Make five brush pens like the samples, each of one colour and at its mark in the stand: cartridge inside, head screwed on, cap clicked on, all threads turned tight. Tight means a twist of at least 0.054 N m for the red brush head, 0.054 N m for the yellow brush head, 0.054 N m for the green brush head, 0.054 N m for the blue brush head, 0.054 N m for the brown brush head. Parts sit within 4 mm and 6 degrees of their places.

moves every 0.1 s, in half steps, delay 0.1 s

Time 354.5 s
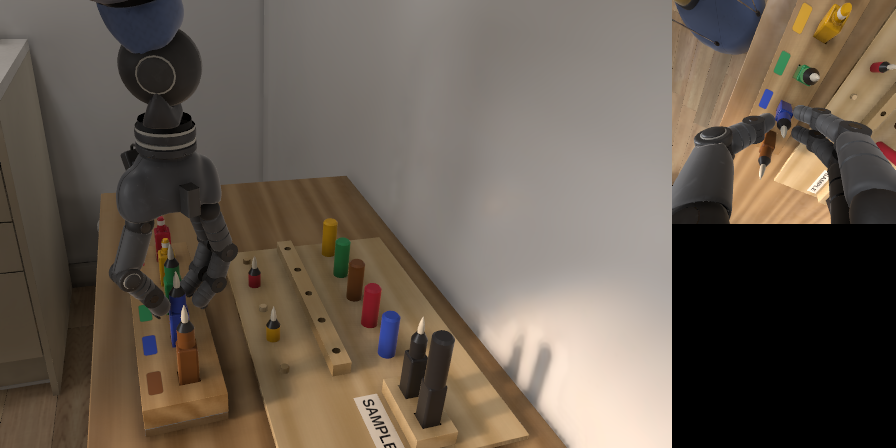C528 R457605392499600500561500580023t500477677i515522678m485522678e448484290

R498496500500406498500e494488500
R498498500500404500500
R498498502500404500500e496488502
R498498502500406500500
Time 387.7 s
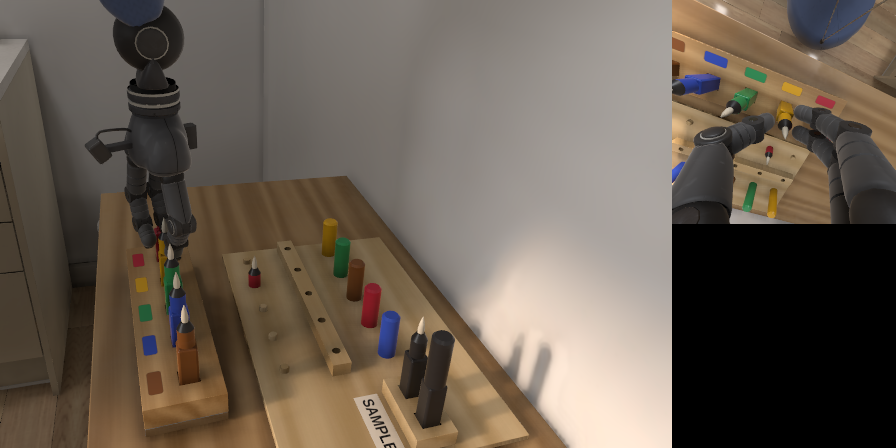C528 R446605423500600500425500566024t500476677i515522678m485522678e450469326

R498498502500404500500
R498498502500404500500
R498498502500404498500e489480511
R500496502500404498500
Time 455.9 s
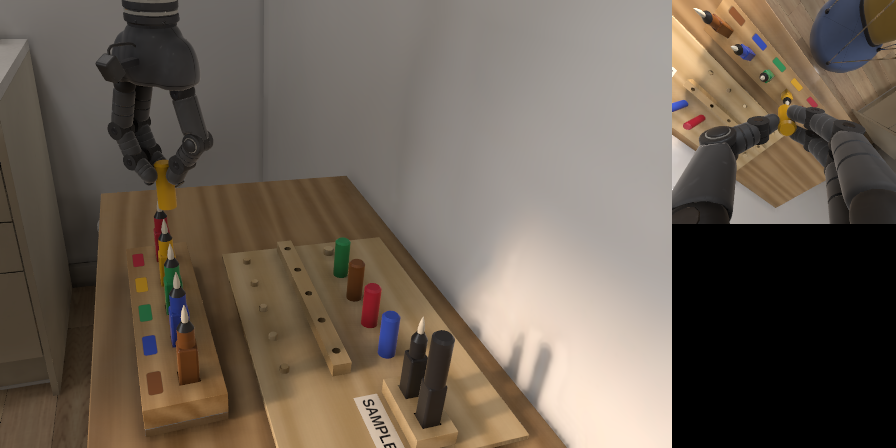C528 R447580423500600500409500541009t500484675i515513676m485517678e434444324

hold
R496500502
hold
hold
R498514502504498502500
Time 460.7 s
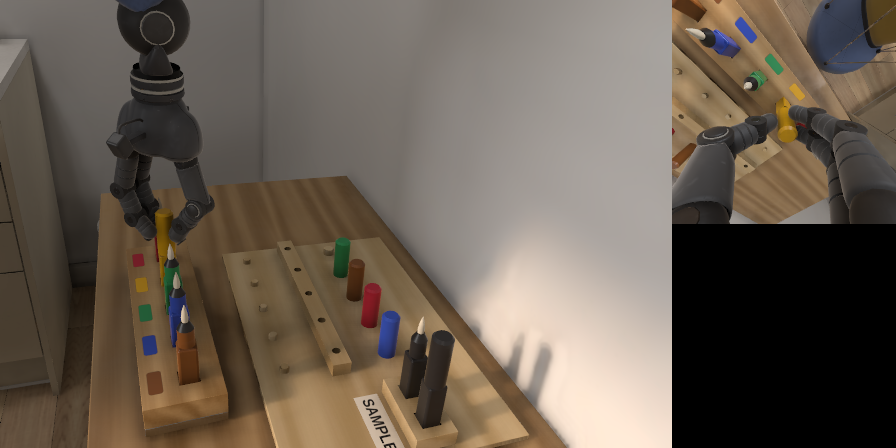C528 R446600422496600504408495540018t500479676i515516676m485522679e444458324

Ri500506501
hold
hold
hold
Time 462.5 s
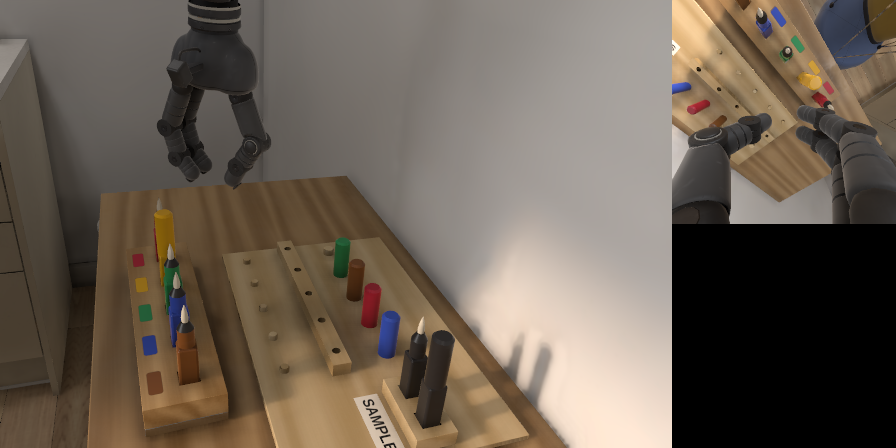C528 R468582431496600502408496540032t500472676i515526678m485527678e439450332

R596536538e530536566
R594544538498498496500
R592548538
R588554537498500494500
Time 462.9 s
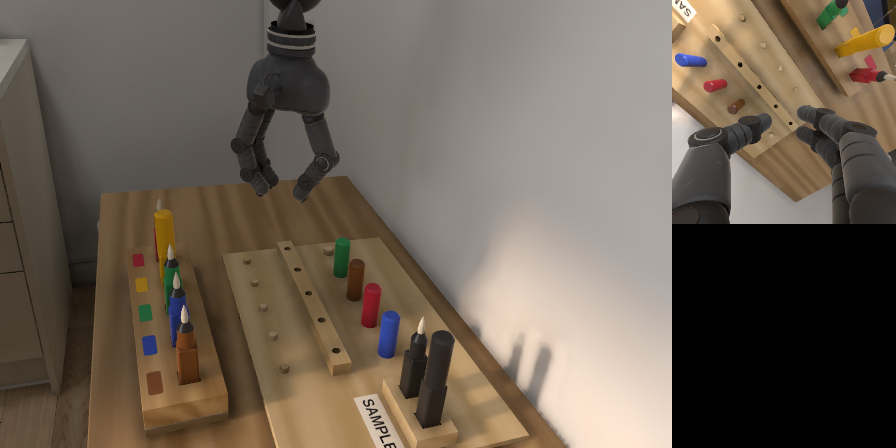C528 R489591439497600501408497539032t500472676i515526678m485527678e446459347

R582556533e526554566
R568556528
R551550521498500496500
R533542514
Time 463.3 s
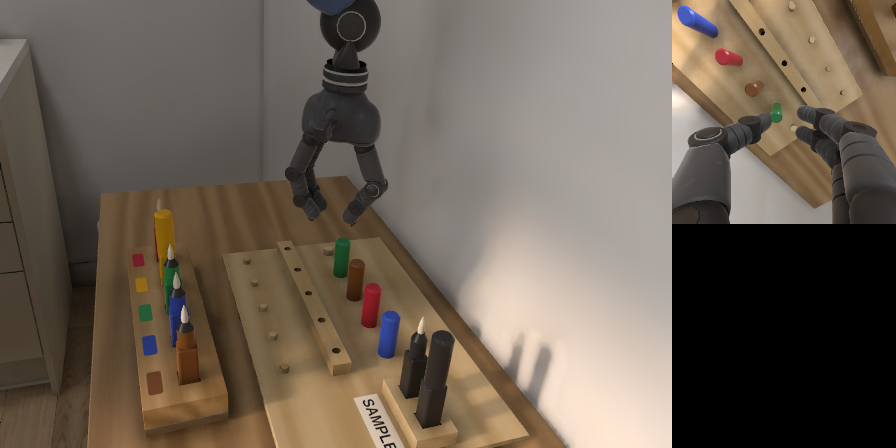C528 R505603445498600500408499539032t500472676i515526678m485527678e450469359

R517532509
R508518506
R500510502
R498502502
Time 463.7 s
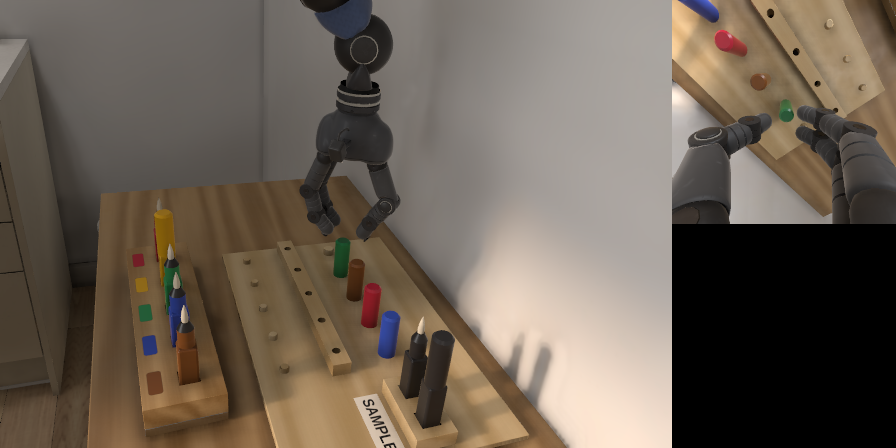C528 R508608446499600500408500539032t500472676i515526678m485527678e452473362

hold
hold
hold
R498510502e512524497
R498524502e521542491
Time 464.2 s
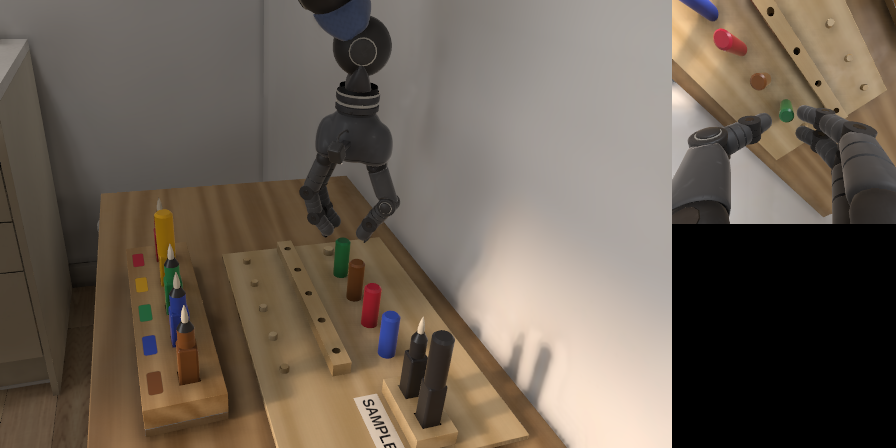C528 R507609447500600500408500539032t500472676i515526678m485527678e453475361

R498532502e520544495
R498532502e514534503
R498522502e508522504
R498512502
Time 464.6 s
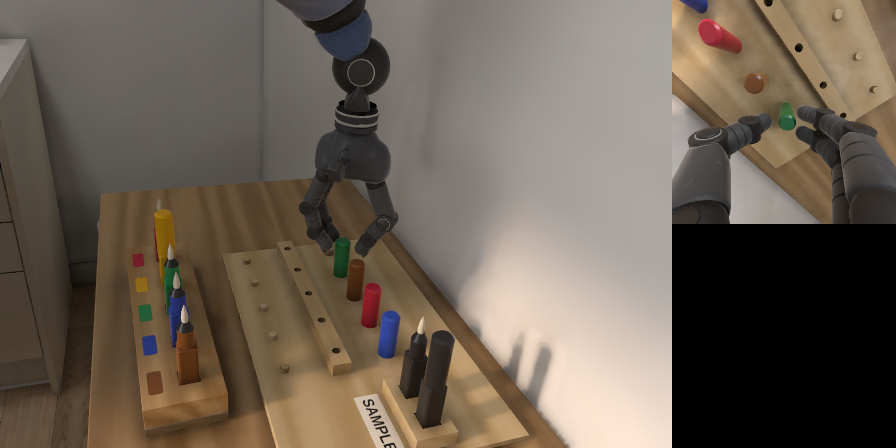C528 R508616447499600500408500539032t500472676i515526678m485527678e456481360

R498502502
R498500502
hold
hold
Rt500503500i500497500m500496500
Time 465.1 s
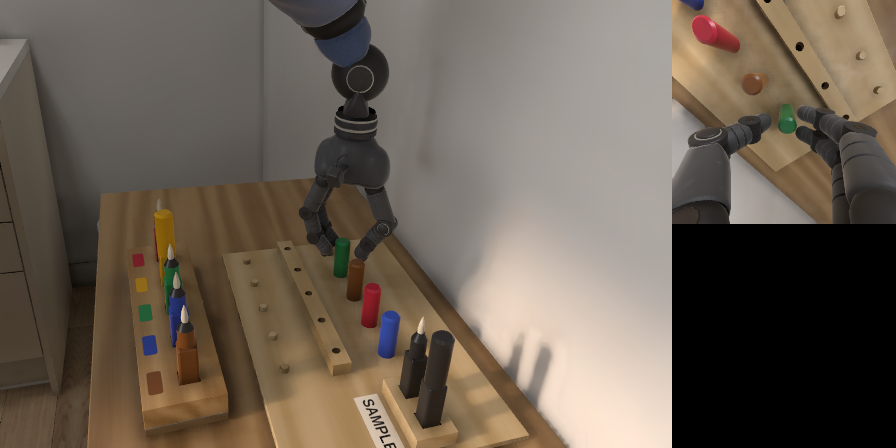C528 R508617447500600500408500539032t500472676i515526678m485527678e456482360

Rt500511500i500489500m500489500
Rm500489500
Ri500494500m500493500
Rt500504499i500497499m500496499
Rt500511495i500492497m500491497
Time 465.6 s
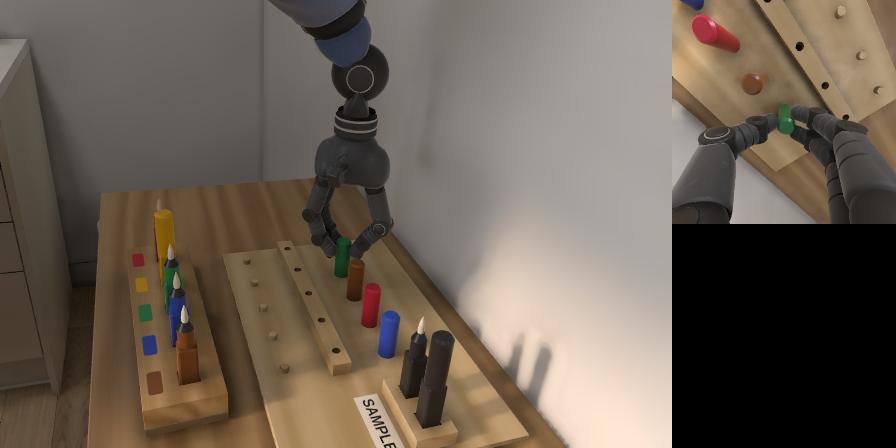C528 R508617447500600500408500539014t500481677i515518678m485518678e456482360

Rt500519491i500486494m500485494
Rt500519491i500486494m500485493
R498494502t500519491i500485494m500483493
R498478502
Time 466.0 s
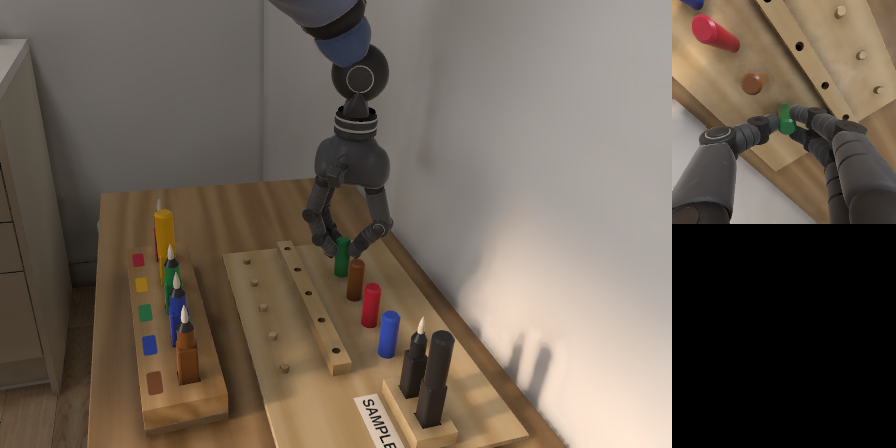C528 R508617447500600500408500539010t500484675i515515677m485517677e456481360

R494458498
R477432485i500486495
R454416471e479442453
R435416456e474434436
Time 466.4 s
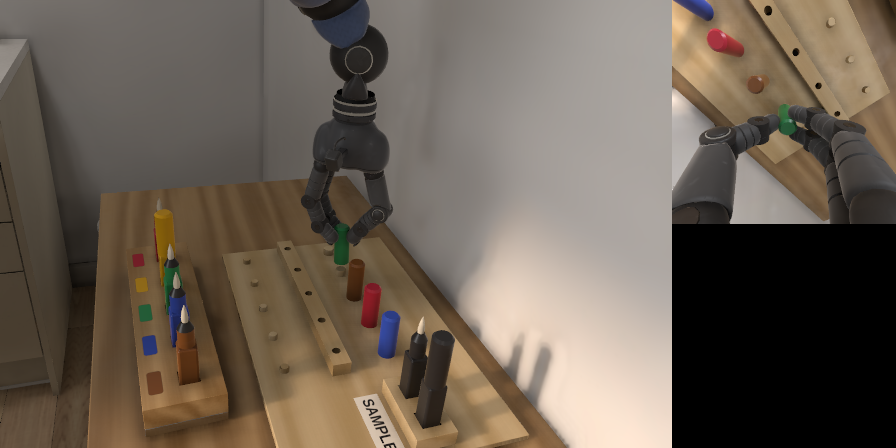C528 R504606444500600500408500539009t500484675i515513676m485518678e452472354

R421426447t500518492i500491496m500481492e472440426
R413436443i500497499m500478491e473448420
R411442440500502502500e471454420
R410448438e469458422
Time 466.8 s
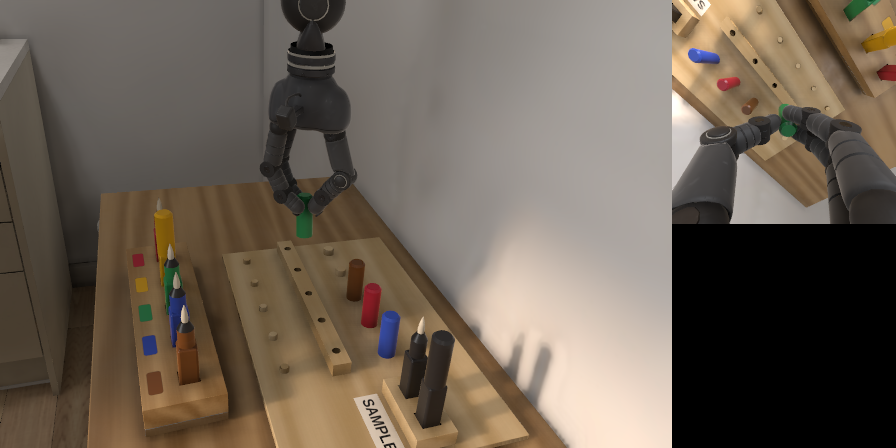C528 R487591432501600500408501539006t500485674i515507674m485520678e445458336

R406452438e467462422
R406456438
R408462438i500499500m500477490
R415476445
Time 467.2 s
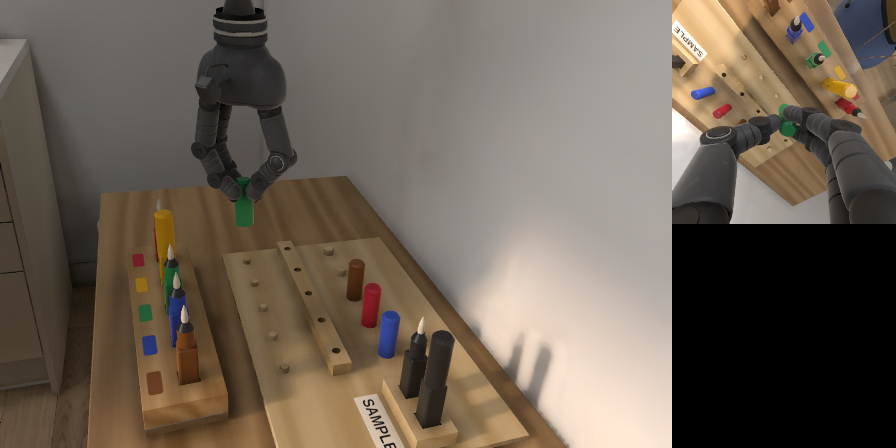C528 R470582420501600501408501540006t500485674i515508674m485520678e439452322

R427488451e477488448
R444500464
R463506478
R481510489
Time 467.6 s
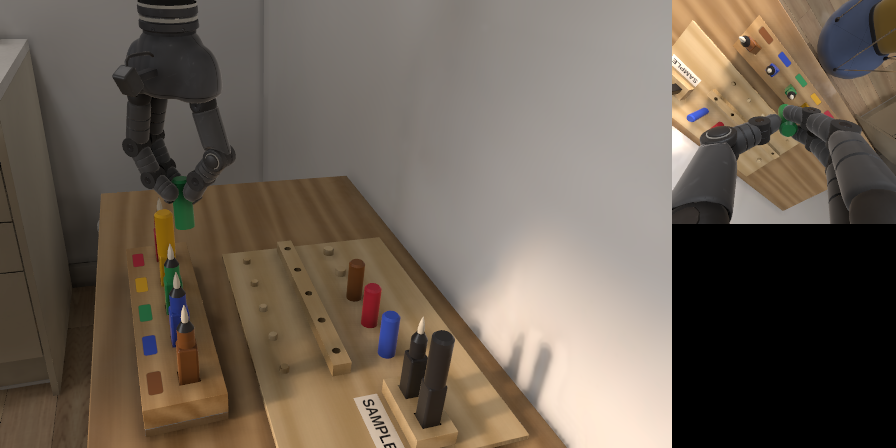C528 R455579409501600501408501540006t500485674i515508675m485520678e434448309

R490508497t500516493i500500501
R494504502498502502500
hold
Rm500480491
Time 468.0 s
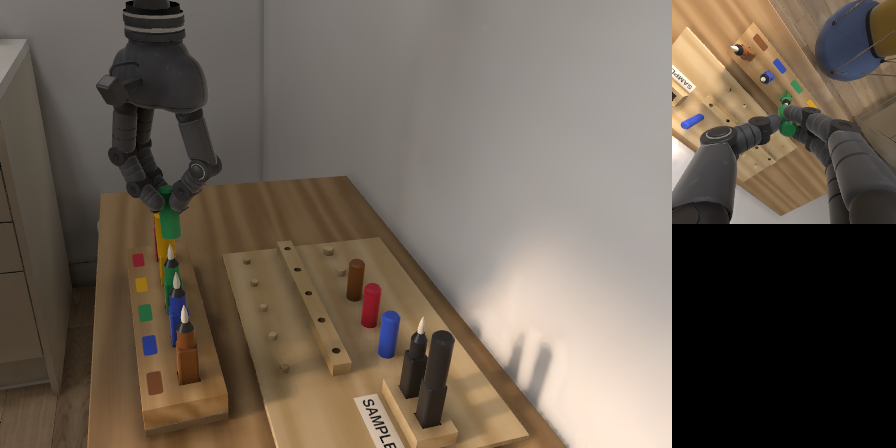C528 R452581407500600500409500541006t500485675i515508675m485520678e434449308

hold
R498500500502500500500t500514494i500501500
R498514498508498504500m500478490
R498530496511498509500i500501500m500477490
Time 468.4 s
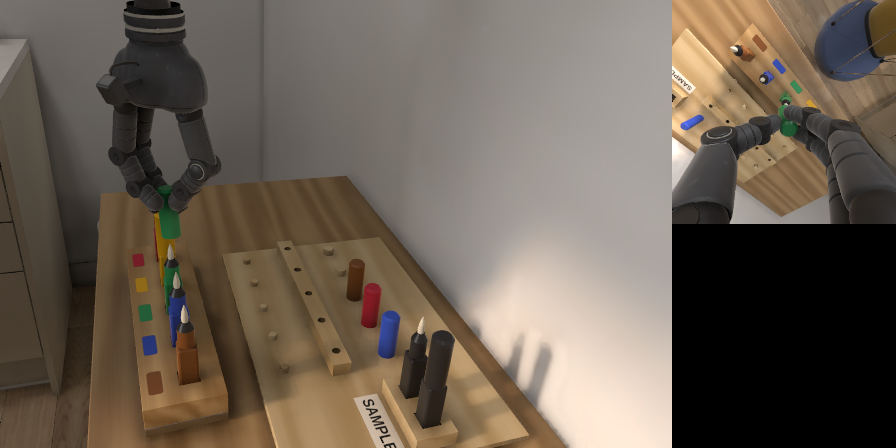C528 R452581407499600501409499541006t500486675i515508675m485521678e435451306

R500544496509498509500m500476490e522544469
R500552500e522536493
R496548506
R496542504
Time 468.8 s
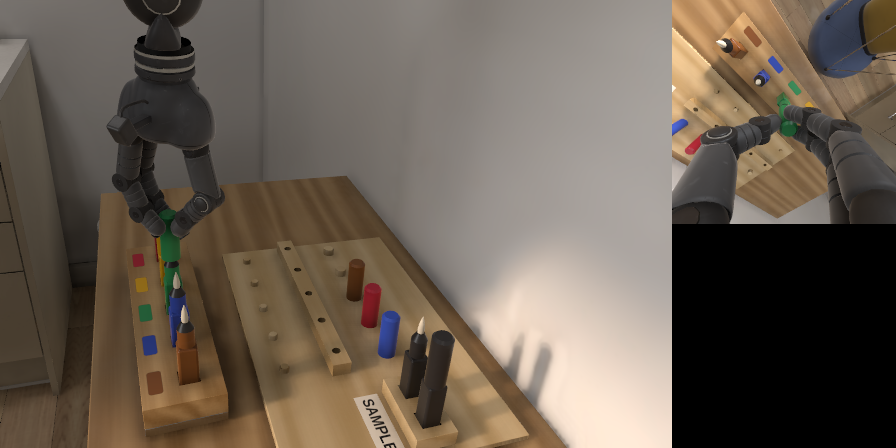C528 R453592406494600506408492539006t500486675i515508675m485520678e440459304

R496534502
R498530500
R498524500t500514494m500478491
R496528500t500516493i500493497m500481493
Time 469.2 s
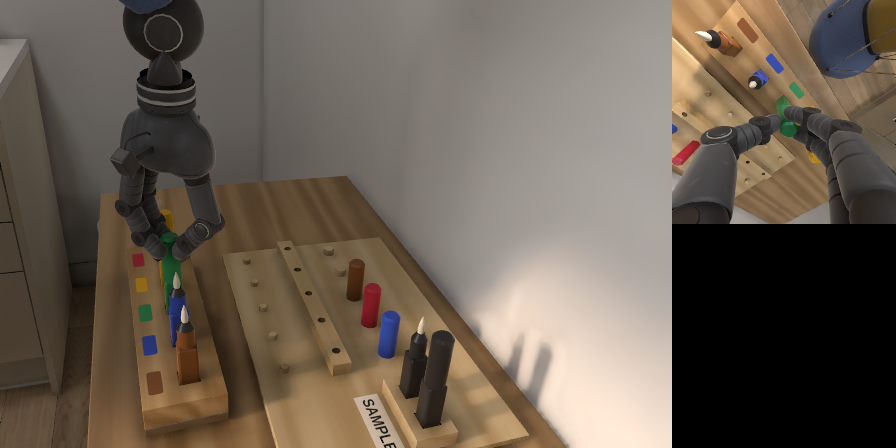C528 R452598406494600506408492539006t500486674i515508674m485520678e442463304

R498528502
hold
Rm500480493
Rt500516493
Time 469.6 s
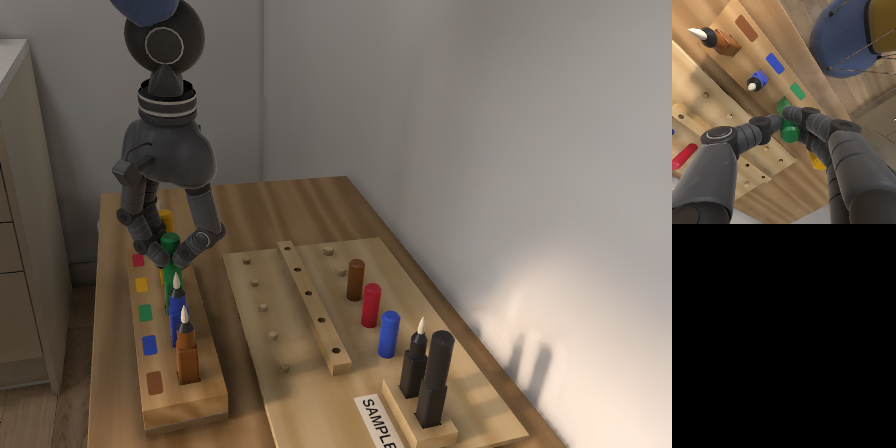C528 R453600406494600507408492539005t500486674i515506673m485521678e443464304

R496510502
R496502502
R496488502e494492498
R496480502e492486498
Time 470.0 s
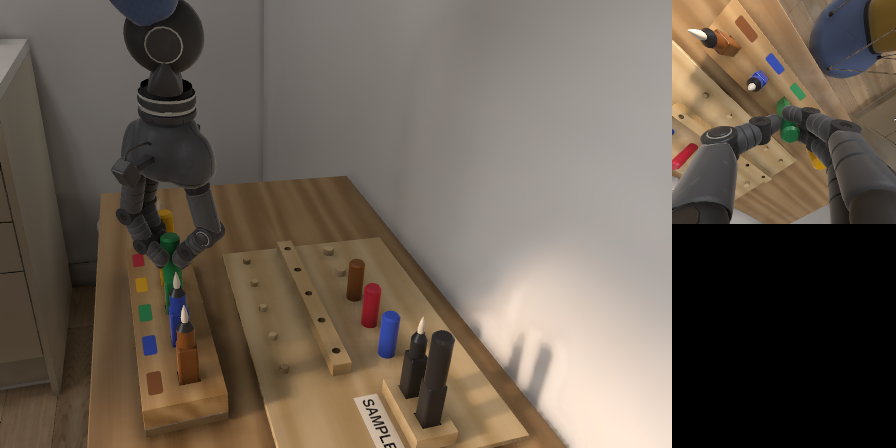C528 R452599406494600507408492539005t500486674i515506673m485521678e443463304

R496476504500500498500e492486496
R498480504
R498490502
hold
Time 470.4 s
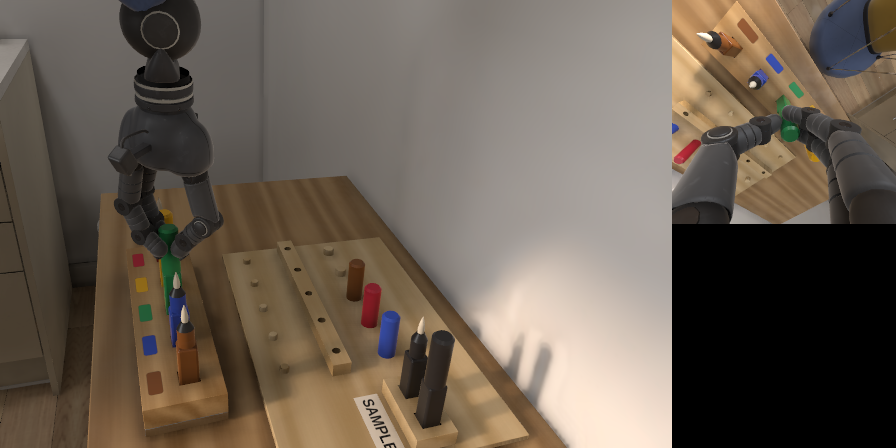C528 R452596407495600507408493539005t500486674i515507674m485521679e441461303

hold
hold
hold
R498506502
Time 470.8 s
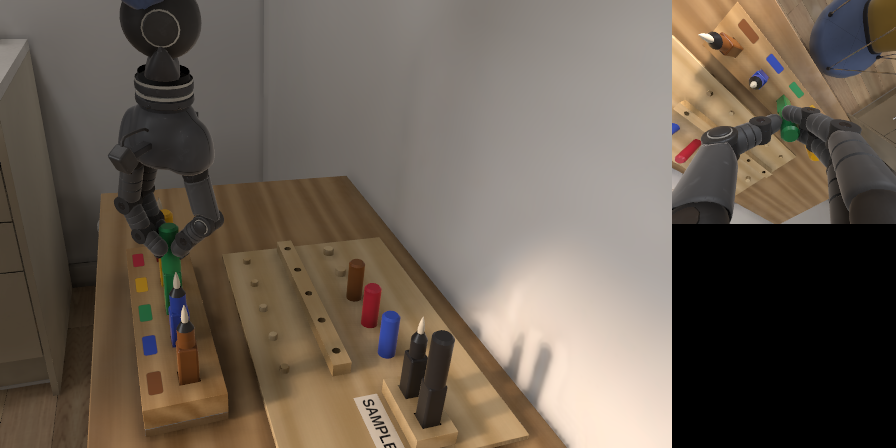C528 R452596406495600507408493539005t500486674i515507674m485521679e441461303

R498516502
R498518502
R498514502
R498506502
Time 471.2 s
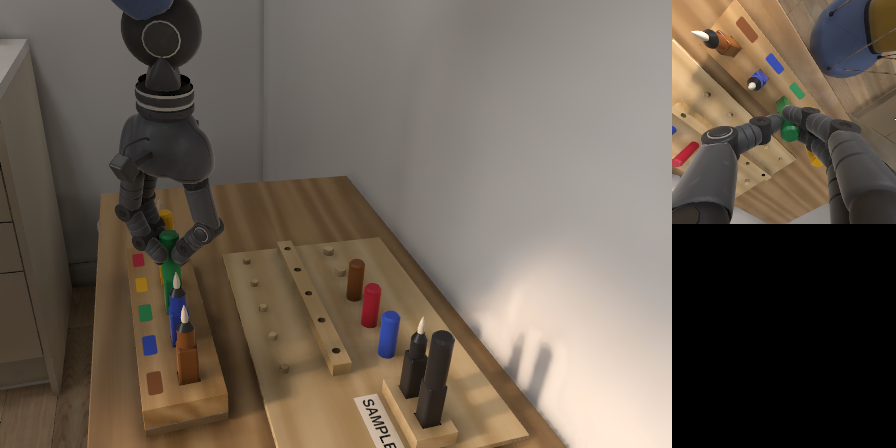C528 R452599407495600507408493539005t500487674i515507674m485521679e443463304

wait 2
Rt500508497i500498499m500489497
Rt500499500i500499500m500499500
Rt500499500i500502500m500501500
Rt500498500i500503500m500503500
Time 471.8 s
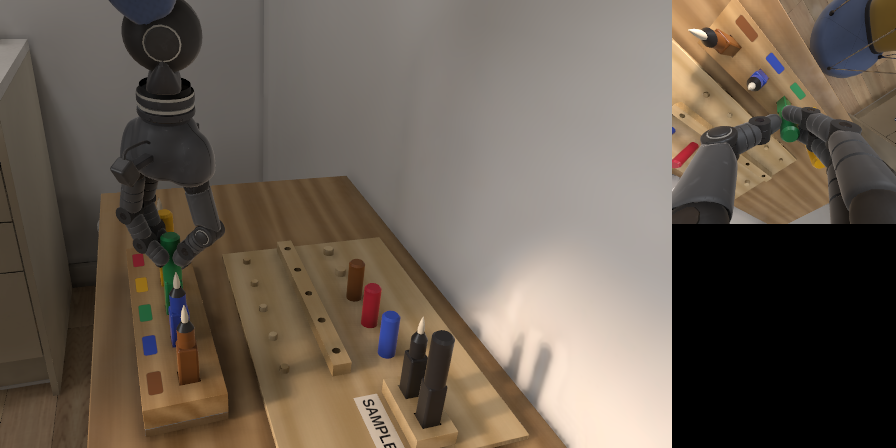C528 R452600407495600507408493539008t500485675i515507673m485523679e443463304

Rt500497500i500505501m500504500
Rt500491500i500514502m500507499
Rt500489501i500519504m500507499
Ri500515503m500502499
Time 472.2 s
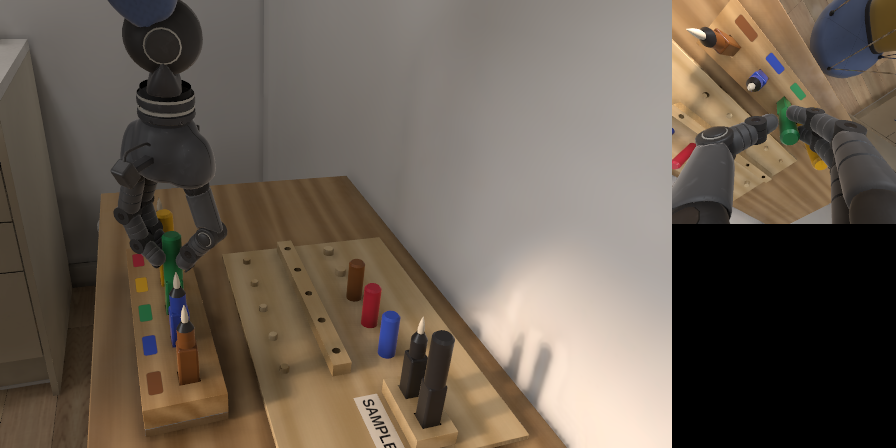C528 R452600407495600507408493539025t500477675i515519675m485529678e443464304

Rt500495501i500508502m500498500
Rt500498501i500502501
Ri500501501
hold
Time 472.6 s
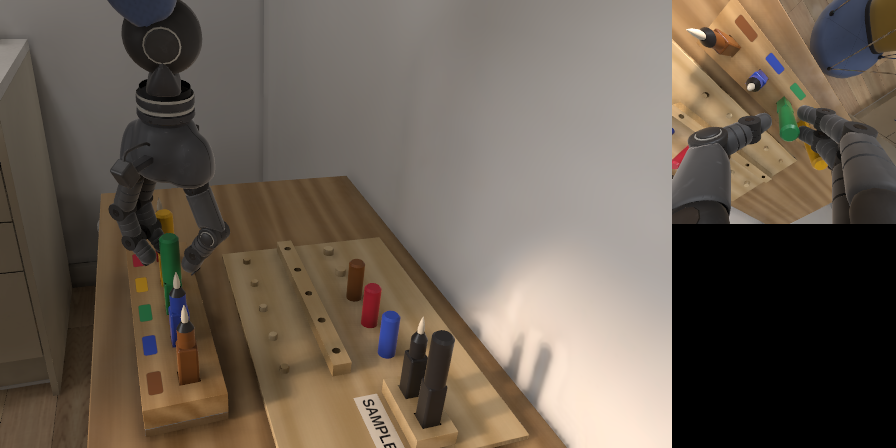C528 R452600407495600507408493539033t500472676i515527678m485528678e443464304

hold
hold
hold
hold
R498490502
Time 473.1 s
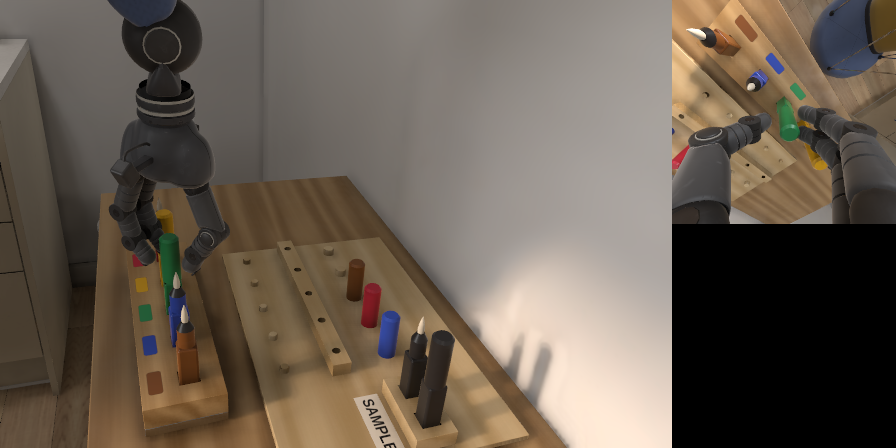C528 R452600407495600507408493539033t500472677i515527678m485527678e443464304

R498474502
R498448502e479472491
R498418502e465456486
R517416509e470460498
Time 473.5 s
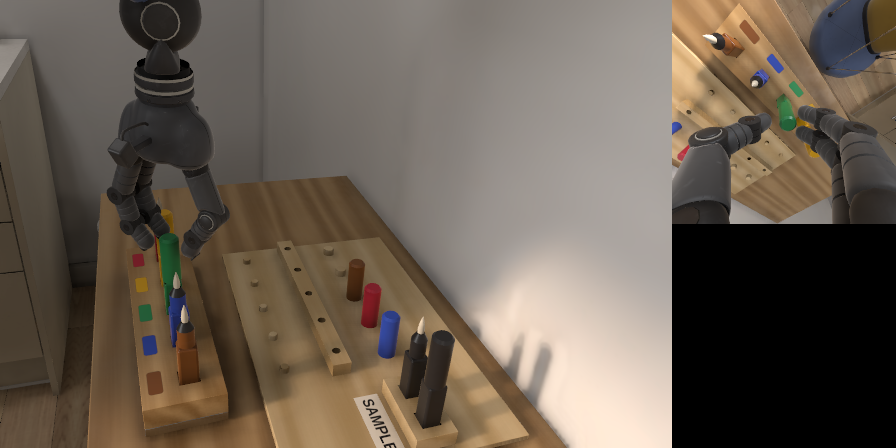C528 R452589407495600507408493539033t500472677i515527678m485527678e438457302

R555444523498500500500e494480528
R586480537496500500500e517498555
R599506544496500498500e528510568
R600518542496500496500e530518570
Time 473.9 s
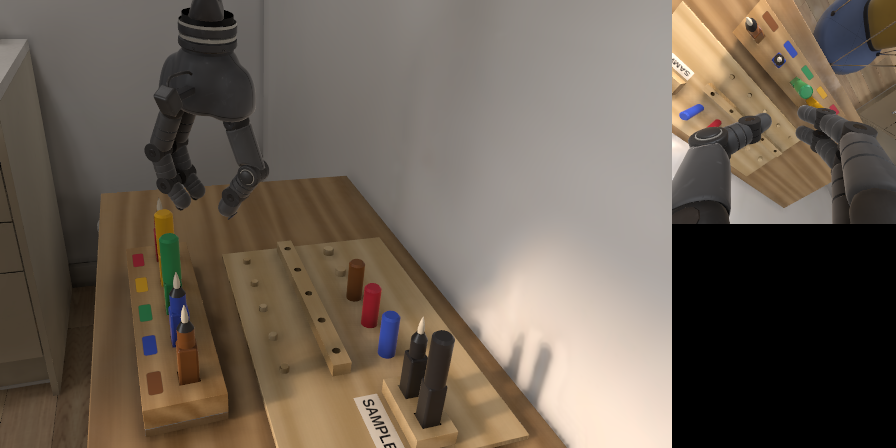C528 R469583414495600505408494539033t500472677i515527678m485527678e439455312

R598524540496500496500e532524572
R596530540496500494500e534530574
R594534540496500494500e533536576
R592542538e533542576
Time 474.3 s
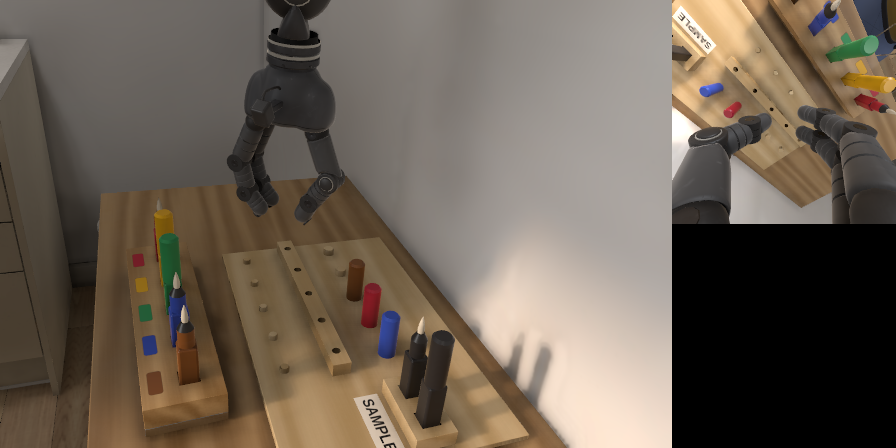C528 R491590422497600502408496539033t500472677i515527678m485527678e446460329

R588548537498500496500
R578552533496500494500
R562556528
R545552519
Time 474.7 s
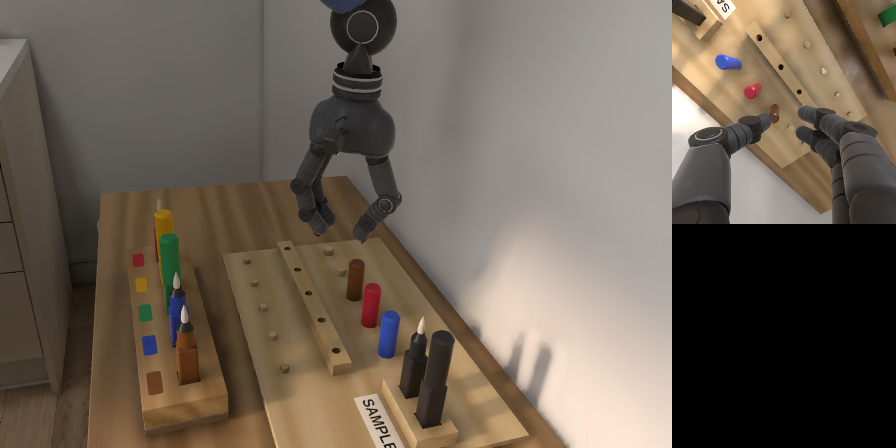C528 R508601430498600500408498539033t500472677i515527678m485527678e452470344

R527542512
R514528507500500496500
R504516504
R498508502
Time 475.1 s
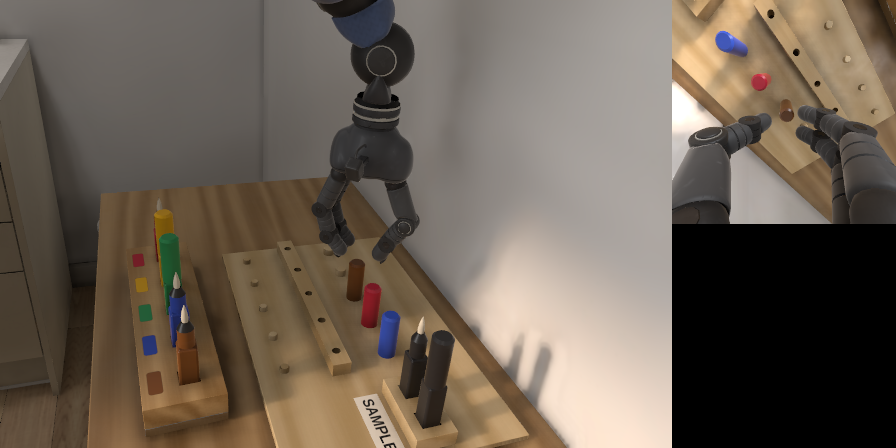C528 R513608431499600500408499539033t500472677i515527678m485527678e455476347

hold
hold
hold
R498510502
R498522502
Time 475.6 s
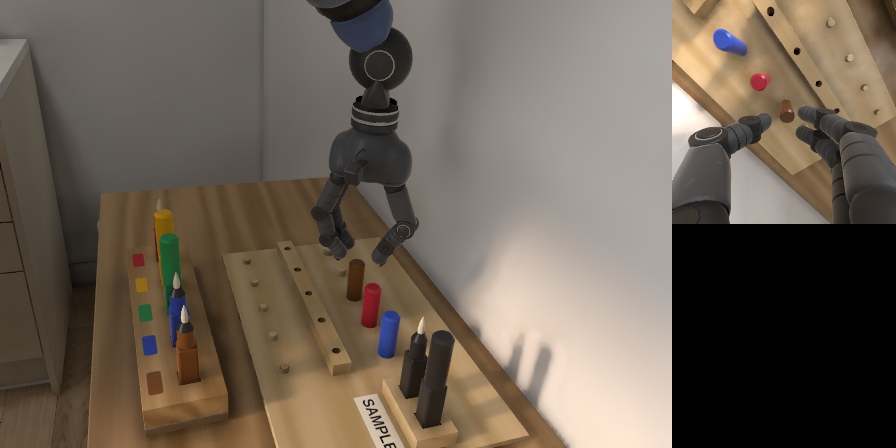C528 R513609431500600500408500539033t500472677i515527678m485527678e455477347

R498532502e507520512
R498532502e509522511
R496524502e512528503
R496512502e512528497
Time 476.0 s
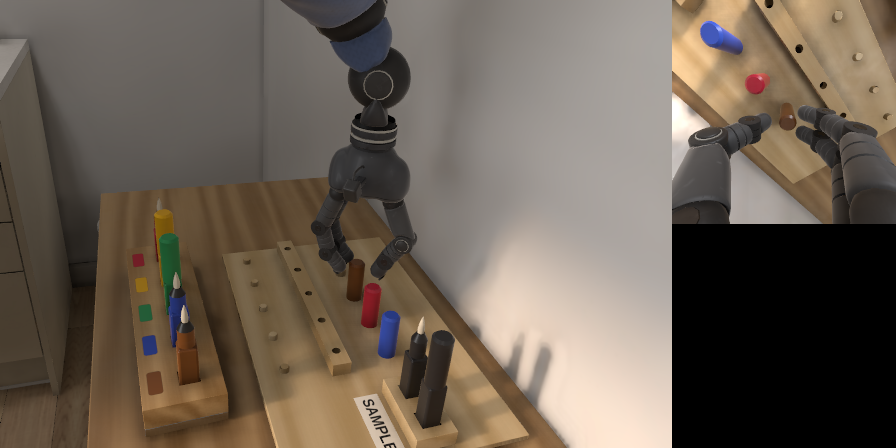C528 R513616431500600500408500539033t500472677i515527678m485527678e457481348

R498504500e508520498
Re504510502
hold
hold
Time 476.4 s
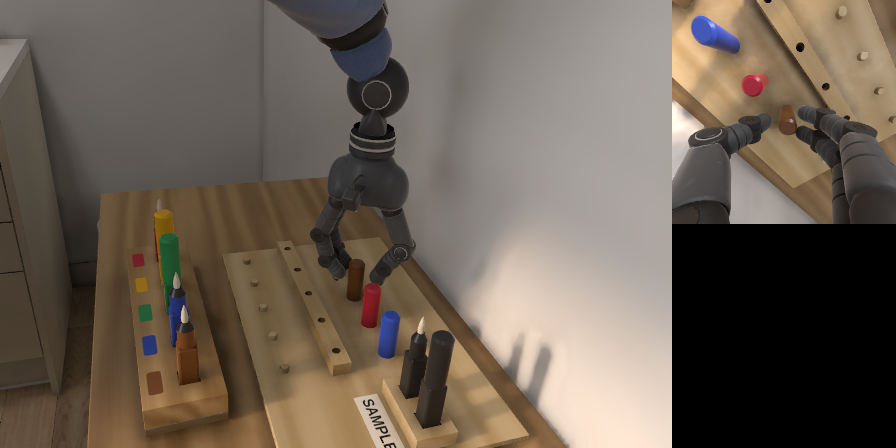C528 R513617431500600500408500539033t500472677i515527678m485527678e457482347

Rt500504500i500496500m500496500
Rt500512500i500488500m500488500
Rt500512500i500488500m500488500
Rt500501500i500499500m500499500
Rt500506497i500495498m500495498
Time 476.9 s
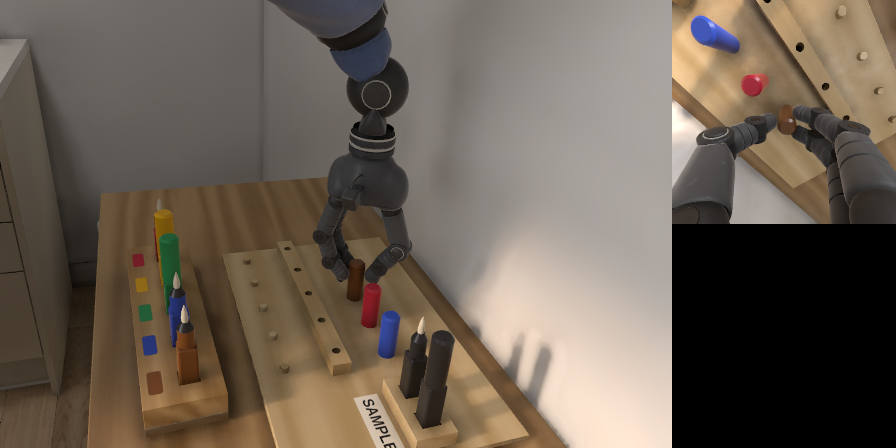C528 R513617431500600500408500539015t500481677i515518678m485519679e457482347

Rt500514494i500490496m500489495
Rt500521490i500484493m500483493
Rt500519491i500485494m500483493
R498494502
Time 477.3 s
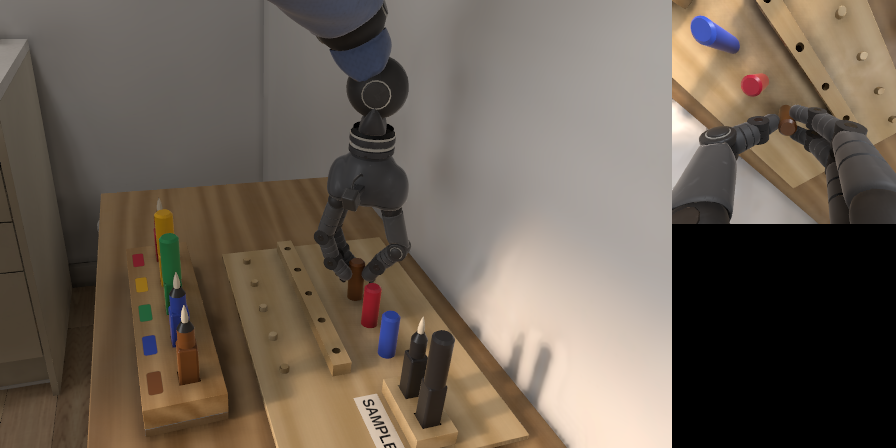C528 R513617431500600500408500539010t500484675i515516677m485518677e457482347

R498478502t500518492
R494456498
R474436474
R449424449
